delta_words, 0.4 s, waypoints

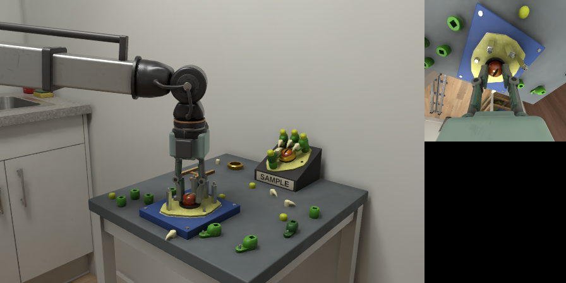R -43 317 744, 0 100 0, 98 0 -21, 28. Base. Camera 366, 0 27 96, 100 -1 0

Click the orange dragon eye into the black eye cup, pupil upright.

R down 12 tipaway 0 close 10 B500500500
